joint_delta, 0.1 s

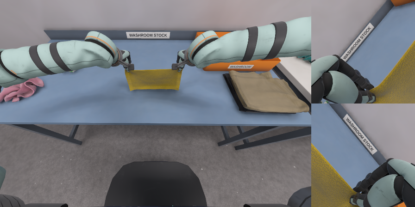R joints 115 61 -99 115 72 -69 107, 576 -108 952, 17 2 -99, 98 12 17, 0, tips 14 30 105, 18 43 106, 3 42 106. L joints 89 62 -67 116 73 -86 98, 576 124 951, 17 -2 -99, -98 12 -17, 0, tips 12 -29 105, 18 -42 105, 2 -43 106. Torso joints 174. Base. Head 0 46. Camera 184 0 1274, 53 0 -85, 0 -100 0

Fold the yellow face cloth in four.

R514507490524513494514499t504539476i496473484m501485491 L508507497518528480513499t507458474i496528483m502514491 B500500500
